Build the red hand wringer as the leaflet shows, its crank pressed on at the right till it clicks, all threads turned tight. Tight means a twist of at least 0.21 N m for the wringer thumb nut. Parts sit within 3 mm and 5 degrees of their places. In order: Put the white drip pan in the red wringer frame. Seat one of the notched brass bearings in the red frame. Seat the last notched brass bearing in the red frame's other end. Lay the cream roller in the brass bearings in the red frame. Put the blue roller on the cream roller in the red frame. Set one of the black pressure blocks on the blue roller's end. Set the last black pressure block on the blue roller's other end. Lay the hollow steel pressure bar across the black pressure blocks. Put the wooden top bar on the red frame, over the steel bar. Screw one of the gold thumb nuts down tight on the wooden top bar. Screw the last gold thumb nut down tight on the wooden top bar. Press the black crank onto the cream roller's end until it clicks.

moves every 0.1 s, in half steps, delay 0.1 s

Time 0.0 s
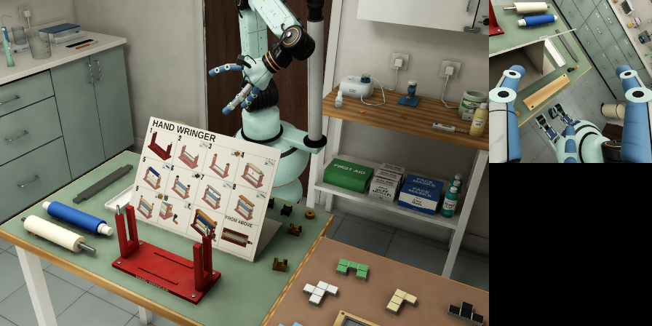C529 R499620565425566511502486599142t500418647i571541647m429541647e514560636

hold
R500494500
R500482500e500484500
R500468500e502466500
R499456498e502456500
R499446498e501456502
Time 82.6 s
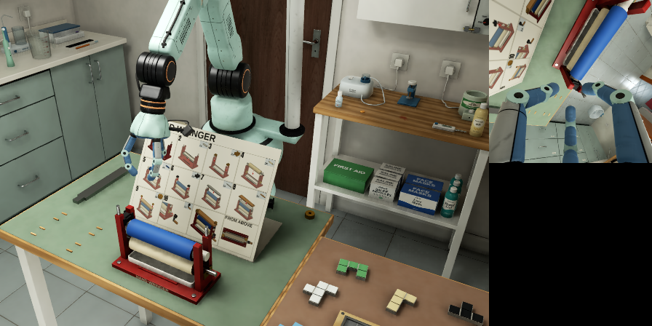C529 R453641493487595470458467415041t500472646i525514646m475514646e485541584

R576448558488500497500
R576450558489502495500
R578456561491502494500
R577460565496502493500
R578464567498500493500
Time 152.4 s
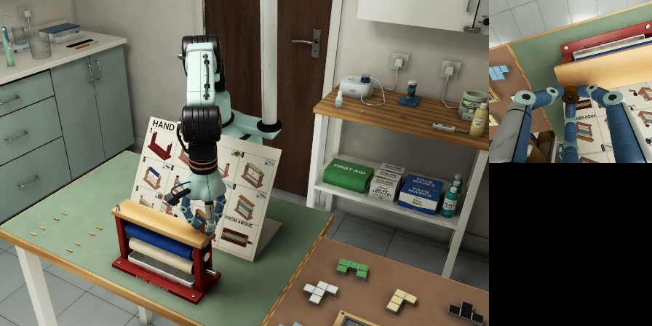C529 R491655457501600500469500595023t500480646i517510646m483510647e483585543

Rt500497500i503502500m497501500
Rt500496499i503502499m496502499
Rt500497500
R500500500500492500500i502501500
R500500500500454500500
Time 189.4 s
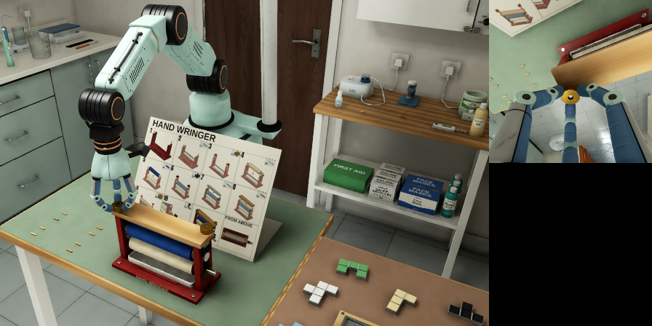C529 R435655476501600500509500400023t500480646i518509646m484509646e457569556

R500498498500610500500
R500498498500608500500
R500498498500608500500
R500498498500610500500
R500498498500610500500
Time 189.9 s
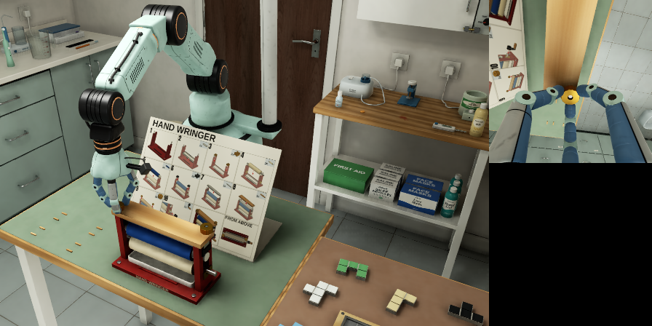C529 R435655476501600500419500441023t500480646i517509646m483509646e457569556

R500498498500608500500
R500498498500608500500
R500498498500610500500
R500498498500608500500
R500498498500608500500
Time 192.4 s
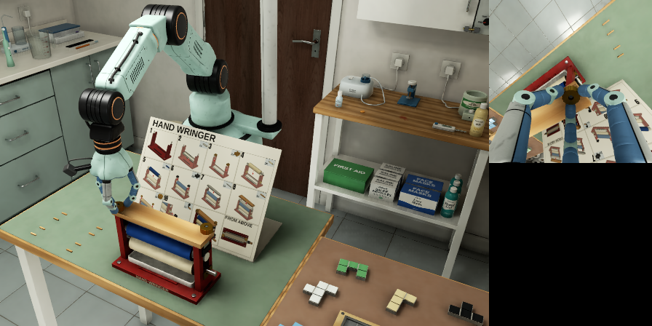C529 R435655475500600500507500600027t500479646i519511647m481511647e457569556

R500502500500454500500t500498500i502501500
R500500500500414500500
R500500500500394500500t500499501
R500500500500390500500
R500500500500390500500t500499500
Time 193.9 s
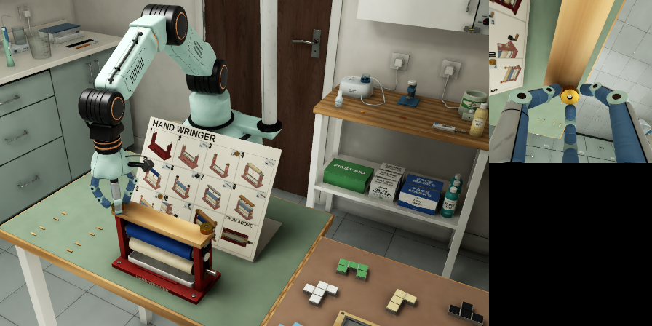C529 R435655475500600500445500417034t500475646i521513647m478513647e457569556

R500500500500390500500
R500500500500390500500
R500500500500390500500
R500500500500392500500
R500500500500390500500
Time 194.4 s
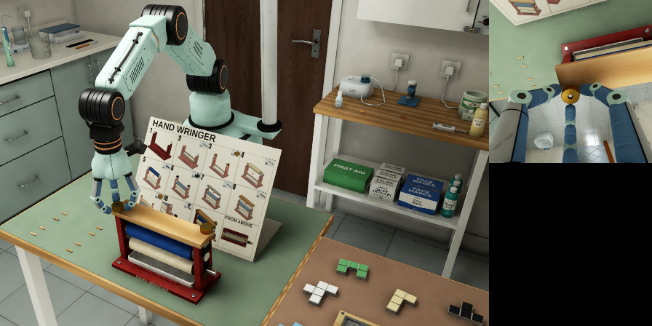C529 R435655475500600500544500410034t500475646i521513647m478513647e457569556

R500500500500388500500
R500500500500390500500
R500500500500392500500
R500500500500390500500
R500500500500390500500
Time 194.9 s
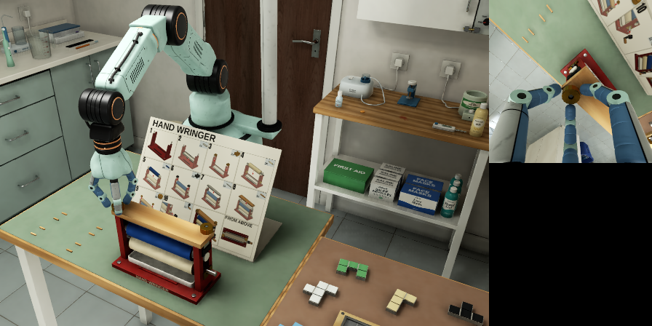C529 R435655475500600500600500493034t500475646i521513647m478513647e457569556

R500500500500392500500
R500500500500390500500
R500500500500398498500t500505500i495497499m505497499
R500500500500438498500t500510500
R500500500498490500500t500504500i495497500m505497500
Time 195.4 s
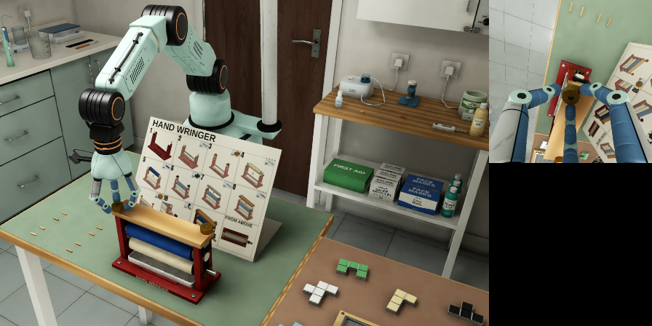C529 R435655475500600500559500581033t500476646i521513647m478512647e457569556

R500500500500546500500t500505500i499499500m504498500
R500500500500588500500t500502498i496497498m504498498
R500500500500604500500t500507496i491495495m508495495
R500500500500608500500t500511495i485493493m512491493
R500500500502608500500
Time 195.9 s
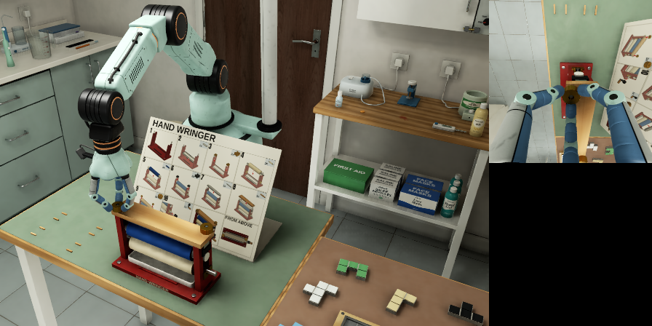C529 R435655475501600500589499546024t500481646i518510646m483511646e457569556

R500498500502610500500
R500498498500608500500
R500498498500608500500i486493493
R500498498500608500500
R500500498500610500500
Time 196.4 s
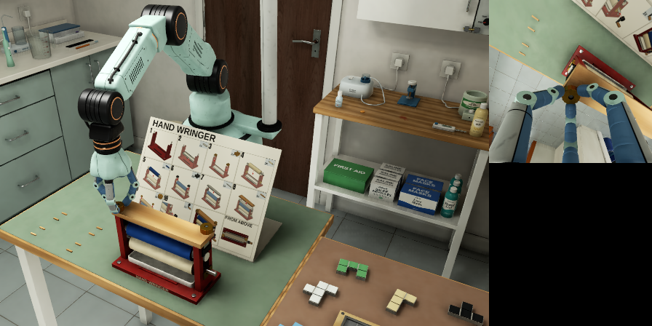C529 R435655476501600500585499448023t500481646i518510646m483510646e457569556

R500498498500610500500
R500498498500608500500
R500498498500608500500
R500498498500610500500
R500498498500610500500
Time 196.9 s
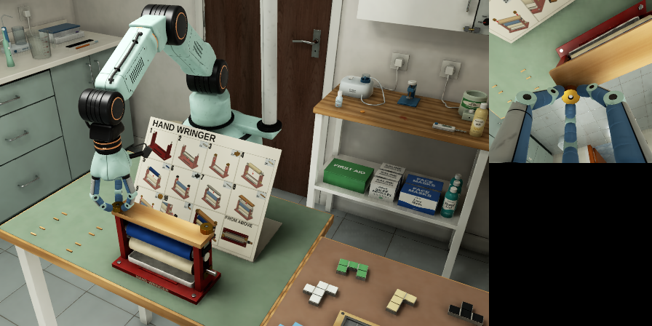C529 R435655476501600500499500400023t500481647i518509646m483510646e457569556

R500498498500610500500t500511495i486495493m510492494
R499498498500608500500
R499498498500608500500
R498498500500610500500
R498498500500610500500i488494494m512493494
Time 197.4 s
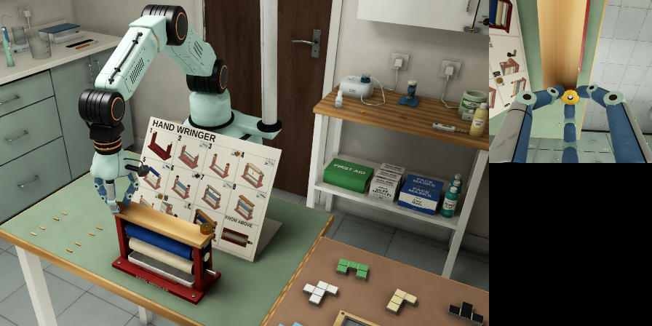C529 R435655476501600500414501450023t500481647i516510646m482509646e457569556

R498498500502608500500
R498498500501608502500
R500498500500610502500
R500498500500610500500
R498498500500610500500
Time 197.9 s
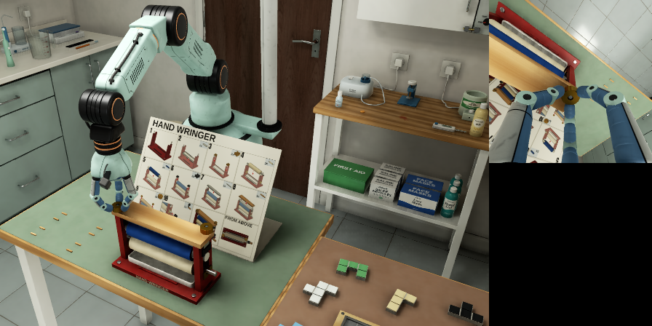C529 R435655475500600500412500548023t500481646i516511646m482509646e457569556

R500498500500610500500i489493494m513493494
R500498500500608500500
R500498500502600500500
R500498500501562502500
R500498500500522502500
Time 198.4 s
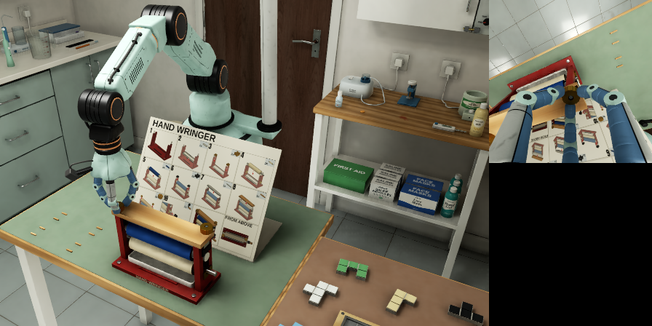C529 R435655475501600500494500600023t500481646i517510646m482510646e457569556

R500498500500504500500
hold
hold
R500498500500502500500t500508497i491494496m509494496
R500500500500504500500t500503499i497498499m503498499
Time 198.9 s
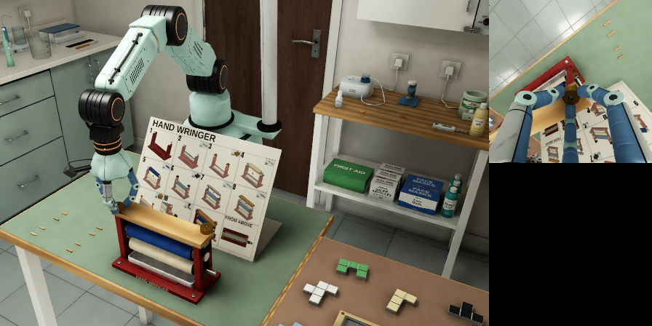C529 R435655475501600500505500600023t500482646i517510646m482510646e457569556

R500500500500504500500t500499500i501501500m499500500
Rt500497500i503502500m497501500
Rt500496500i503502500m497502500
R500500500500492500500
R500500500500454500500t500497500m499501500
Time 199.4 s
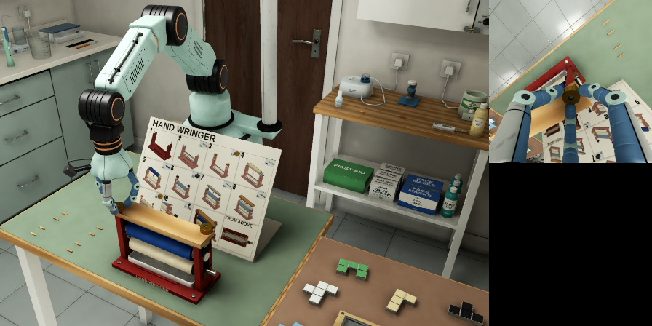C529 R435655475501600500507500600029t500479647i520512646m480511646e457569556

R500500500500412500500t500498500i501500500
R500500500500396500500t500498500
R500500500500392500500i501500500m499500500
R500500500498390500500
R500500500499390498500
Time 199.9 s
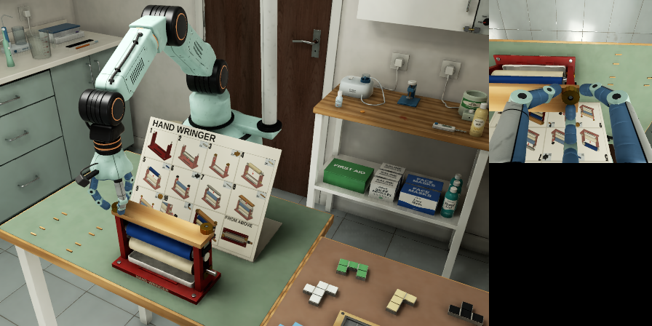C529 R435655475500600500437500577033t500475647i521513646m479512647e457569556

R500500502500390500500
R500500500500390500500
R500500500500390500500
R500500500500390500500
R500500500500390500500
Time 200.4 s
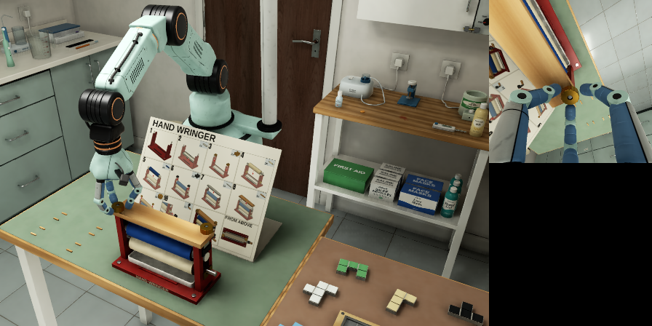C529 R435655475500600500401500484034t500475647i522513647m478512647e457569556

R500500500500390500500
R500500500500392500500
R500500500500390498500
R500500500500392498500
R500500500500390500500
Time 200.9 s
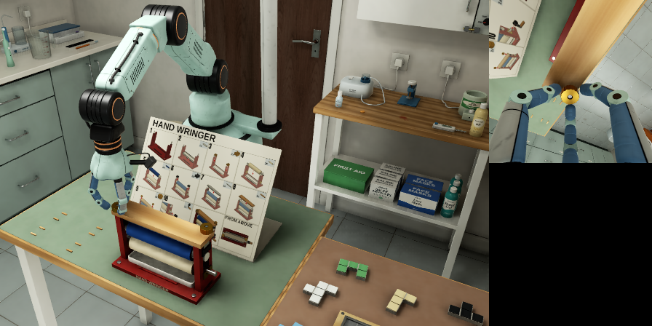C529 R435655475501600500464500407034t500475647i522513647m478512647e457569556

R500500500498390500500
R500500500500390500500
R500500500500390500500
R500500500500390500500
R500500500500392500500
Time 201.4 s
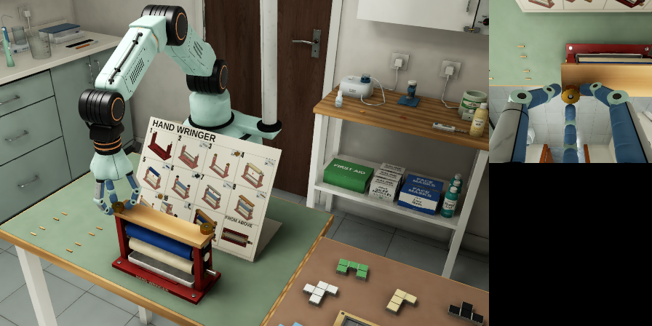C529 R435655475501600500563499422034t500475647i522513647m478512647e457569556

R500500500500390500500
R500500500500390500500
R500500500498390500500
R500500500498390500500
R500500500500392500500
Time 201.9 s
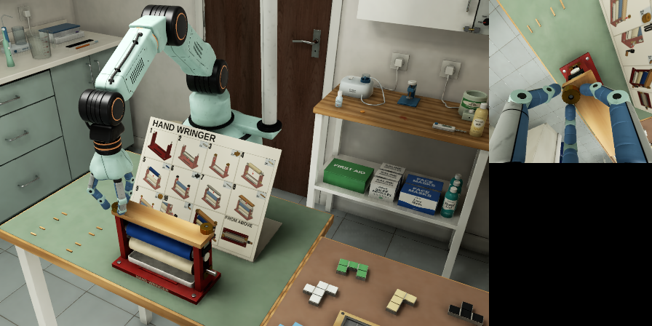C529 R435655475501600500599500514034t500475647i522513647m478512647e457569556

R500500500500390500500
R500500500500398500500t500505500i496497500m504498500
R500500500500440500500
R500500500500490500500t500505500i496497500m504498500
R500500500500546500500t500505500i495498500m505498500
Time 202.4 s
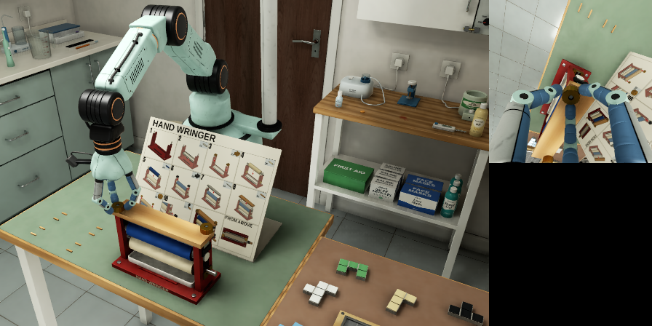C529 R435655475500600500552500585028t500478647i519511647m480511647e457569556

R500500500500588500500t500503500i499500500m501500500
R500500500500606500500t500504498i493497497m505496497
R500500500500610500500t500508496i488494494m510492494
R500500500500608500500t500511494i484493492m513490492
R500498500500608500500t500510495m513491493
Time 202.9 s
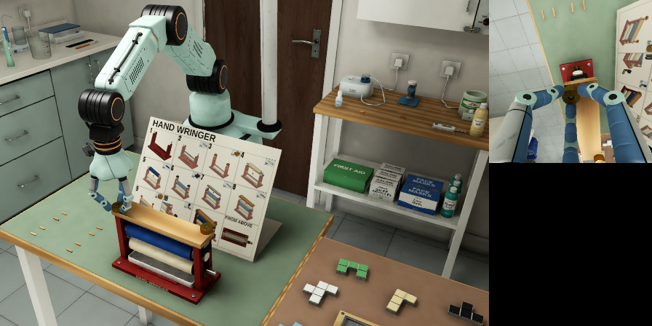C529 R435656476501600500596499527024t500481647i518509647m483511646e457569556

R500498498502608500500i486493493
R500498498502610500500
R500498498500608500500m512492494
R500498500500608500500
R500498500500608500500
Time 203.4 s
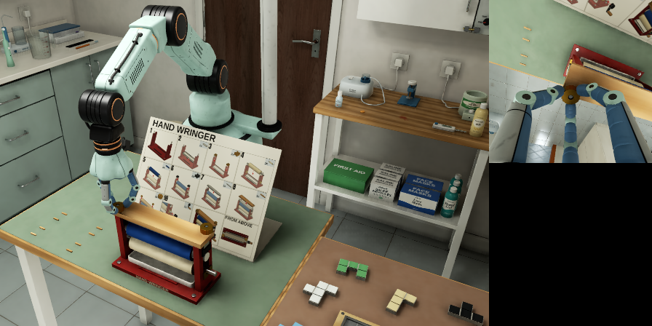C529 R435656476501600500572500431023t500481646i518509646m483510646e457569556

R500498498500608500500
R500498498500608500500i485495493m511492494
R500498498500610500500
R500498500500608500500
R500498500500608500500
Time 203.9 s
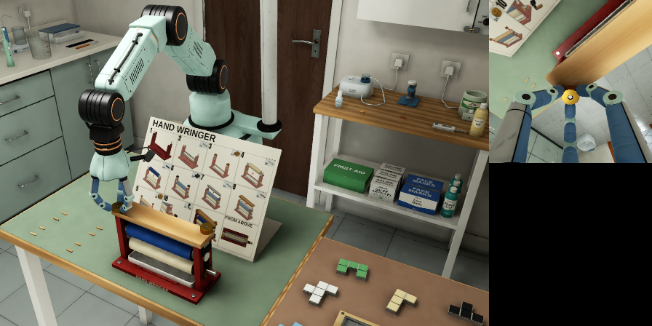C529 R435656476501600500478500403023t500480646i517509646m483509646e457569556

R499498498500610500500
R499498498502610500500
R500498500502610500500
R500498500500608502500t500511495i488494494m513494494
R500498500500608502500
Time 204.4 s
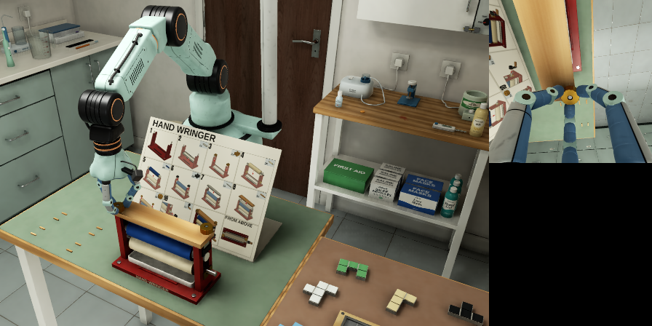C529 R435656475501600500405501469023t500480646i516509646m482509646e457569556

R500498500500608500500
R498498500500608500500
R498498500500610500500
R500496500500608500500
R500496500500608500500
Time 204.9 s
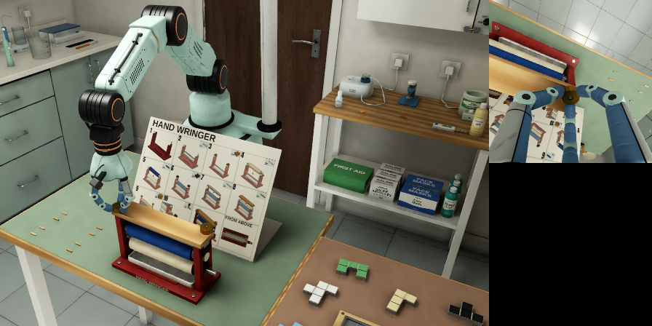C529 R435656475501600500424501565023t500481646i517509646m482509646e457569556

R500498500500608500500
R500498500500602500500
R500496500500562500500
R500496500502522500500
hold
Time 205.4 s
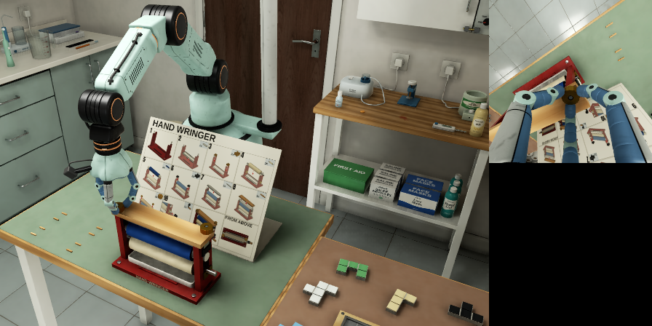C529 R435656476501600499503501600023t500481646i517509646m482510646e457569556

hold
R500498500500502500500t500508497i490495495m510494495
R500500500500504500500t500503499i497498499m503498499
R500498500500504500500t500499500i501500500m499500500
Rt500497500i503502500m497501500
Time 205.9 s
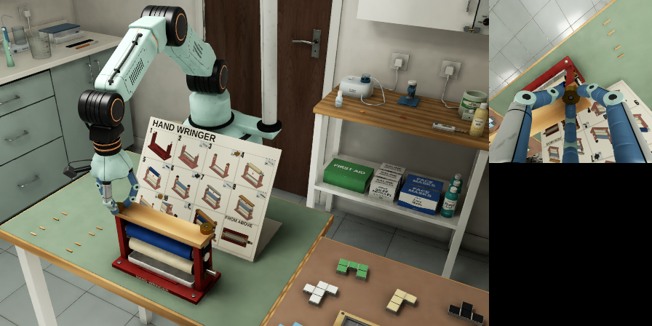C529 R435656475501600500506500600024t500481646i518510646m482510646e457569556

R500500500t500496500i503502500m497502500
R500500500500492500500
R500502500498454500500
R500500500498414500500t500499500i501501500
R500500500500398500500t500499500
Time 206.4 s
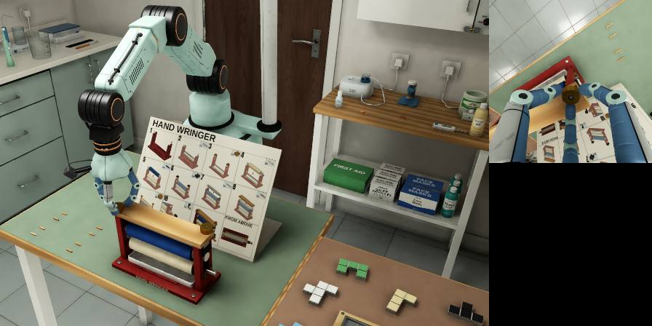C529 R435656475501600500492500600032t500476646i521512647m479512647e457569556

R500500500500394500500t500499500
R500500500500394500500t500499500
R500500500498394500500
R500500500498394500500
R500500502500394500500
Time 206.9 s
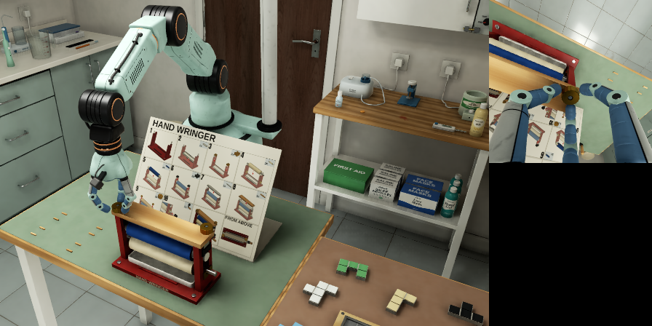C529 R435656475501600500412501547033t500475646i522512647m479513647e457569556

R500500500500394500500
R500500500500394500500
R500500500500394500500
R500500500500392500500
R500500500500394500500
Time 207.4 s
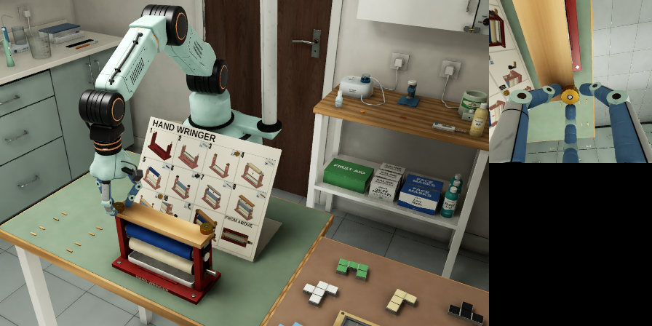C529 R435656476500600500413500450034t500475646i522512647m479513647e457569556

R500500500500394500500
R500500500500392498500
R500500500500394498500
R500500500500394500500
R500500500500392500500
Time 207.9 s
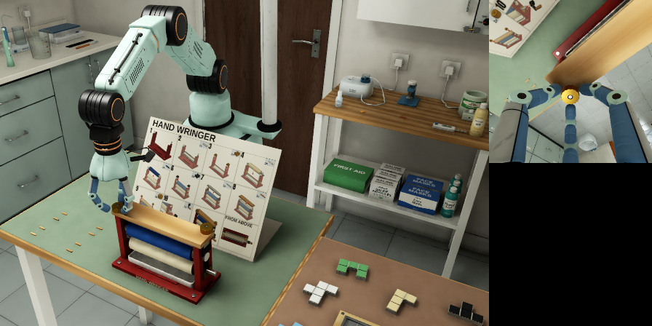C529 R435656476501600500496500400034t500475646i522512647m479513647e457569556

R500500500500392500500
R500500500498394500500
R500500500498396500500
R500500500500392500500
R500500500500392500500
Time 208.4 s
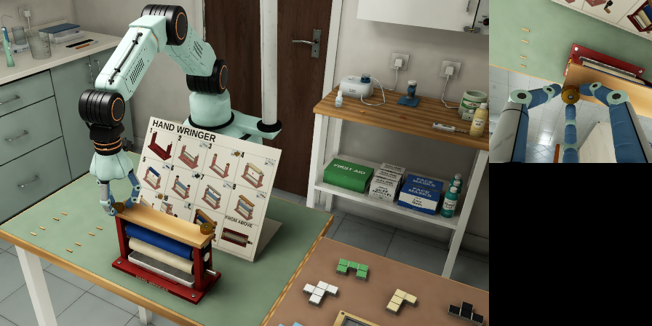C529 R435656476501600499583499444034t500475646i522512647m479513647e457569556

R500500498500394500500
R500500500500392500500
R500500500500400500500t500505500i495497500m505497500
R500500500500440500500
R500500500500492500500
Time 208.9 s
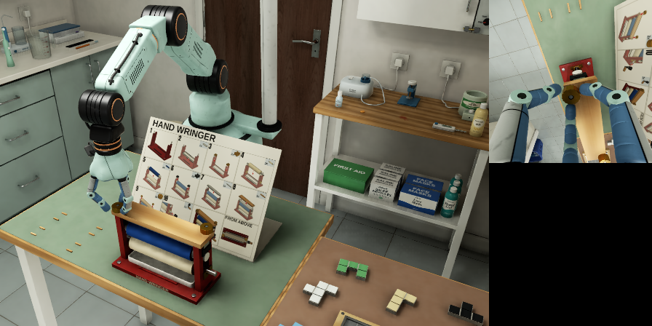C529 R435656475501600500592499539032t500476646i521512647m479512647e457569556

R500500500500546500500t500505500i499500499m505497499
R500500500500588500500t500502499i496498498m504498498
R500500500500608500500t500506497i489495495m509494495
R500500500500610500500t500511495i483491492m515490492
R500500500500610500500t500513494i481491491m516489491
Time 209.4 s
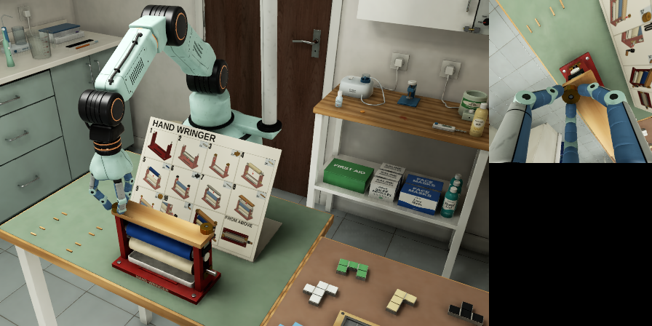C529 R435656475501600500600499493025t500480646i519510647m483511647e457569556

R500498500500610500500
R500498500502612500500
R500498500502608500500i483492491m516491491
R500498500500608500500
R500498500500608500500
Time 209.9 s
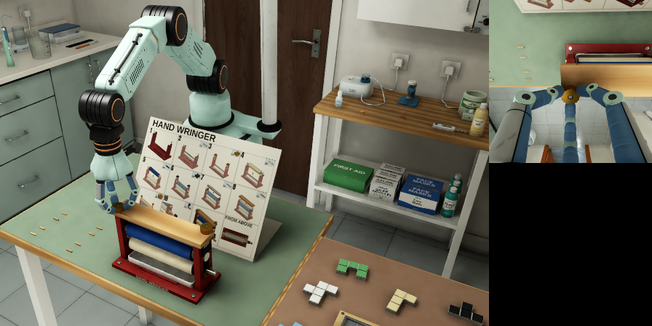C529 R435656476501600500544500410023t500480646i517509646m483509646e457569556

R500498500500610500500
R500498498500610500500
R500498498500608500500
R500498498500608500500
R500498498500610500500
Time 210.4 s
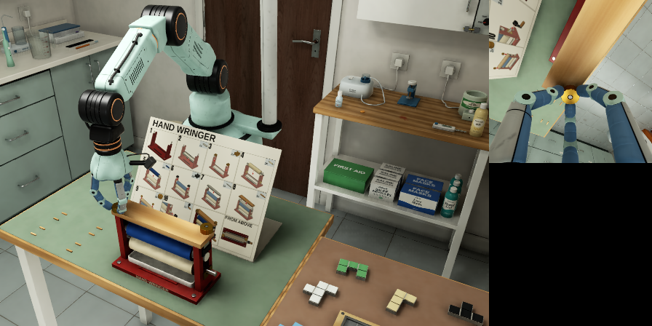C529 R435656476501600500445500416023t500480646i517509646m483509646e457569556

R500498498500610500500
R500498498500608500500
R500498498500610500500
R500498498500610500500i482495492m514488492
R500498498502602500500i481498492m513484491
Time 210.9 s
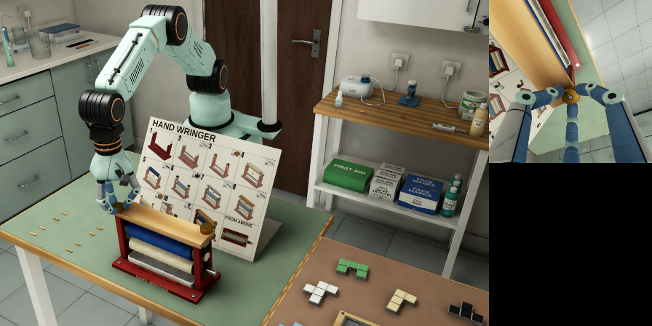C529 R435656476501600500400501504023t500481646i519506646m485513646e457569556

R498498500502564500500i481501492m511481491
R500498502500524500500i481502493m509478491
R501498502i483504494m509477491
Ri482505494m508476491
Rt500509496i488500496m509483493
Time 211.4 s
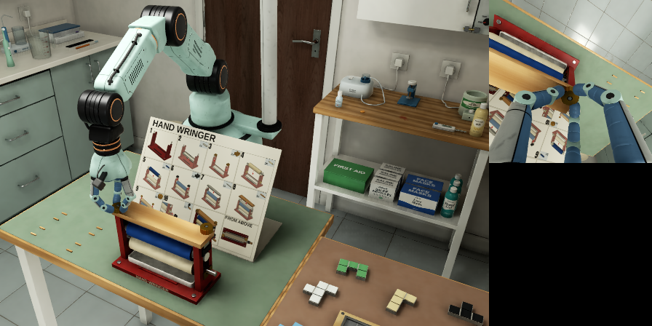C529 R435656475501600500414501551022t500481646i517503645m487516646e457569556

Rt500503499i495501499m503494499
Rt500499500i501500500m499501500
Rt500497500i502502500m497502500
Rt500495500i504503500m495502500
Rt500493500i505507500m492500500
Rt500496500i505509500m493497500
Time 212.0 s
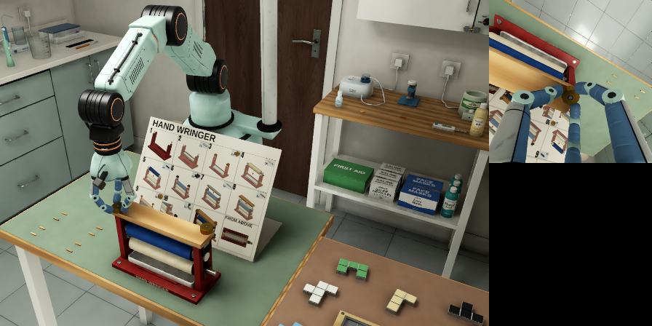C529 R435656475501600500414501551028t500478646i520504646m485518646e457569556

Rt500498500i502507501m495496500
Rm497497500
hold
R498500500t500505500i495498500m505496500
Ri496498500m503497500
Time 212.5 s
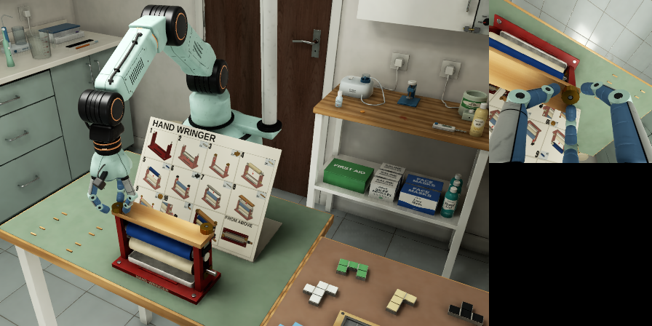C529 R435656475501600500414501551038t500473646i524513647m477514647e457569556

Rt500506498i491495497m509494497
Rt500504500i496498500m504497500
Rt500501500i496498500m500500501
Rt500501499i498499499m504498498
Rt500510495i486492492m516491491
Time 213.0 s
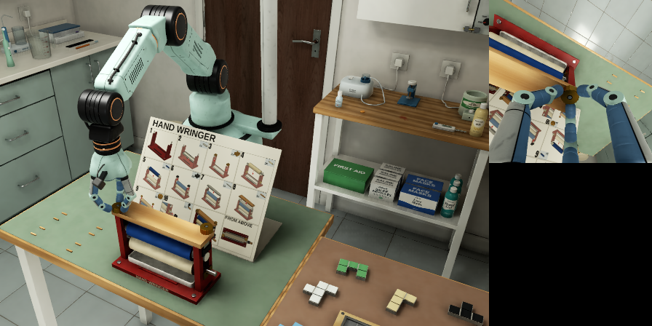C529 R435656475501600500414501551026t500479646i517510647m481511647e457569556

Rt500515493i481489488m521487487
R500500500500504500500m520488488
R500500500500522500500i483490490
R500500500500542500500
R500498498500550500500i483491490m518488489
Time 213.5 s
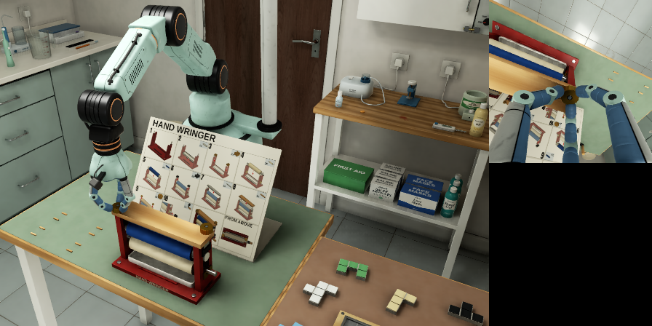C529 R435656476501600500420501560022t500480645i516508645m484511645e457569556

R500498498500552500500t500515493i480492489m518486488
R500500498500552500500t500517492i476493487m519482487
R499498498500548500500t500519490i473493484m520479484
R500498500500530500500t500519490i472494484m521476483
Ri473496485m520474482
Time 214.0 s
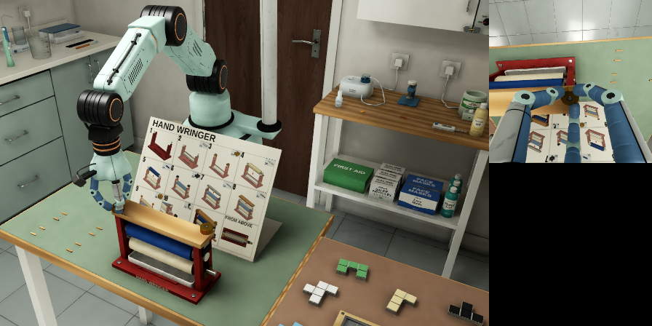C529 R435656475501600499455501589021t500481645i516503644m487516645e457569556

Ri473498485m519472482
hold
R502498500500504500500i472499485m518471482
R502498500500516500500
R502498500500524500500i471501485m517469482
R502498500500518500500
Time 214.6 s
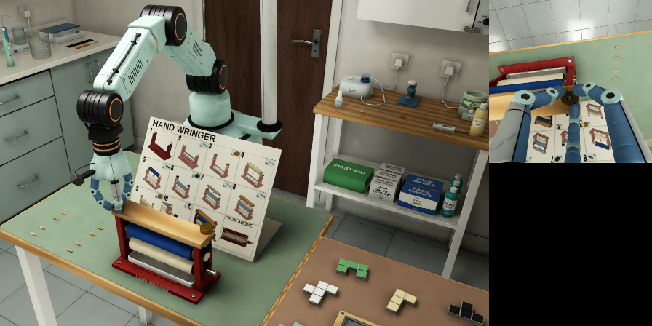C529 R435656475501600499461501592021t500481645i516503644m487516645e457569556

Rt501519489i471503485m516468481
hold
Ri471504486m515466481
R502498499500504502500
R502498499500516500500t501519490i471505486
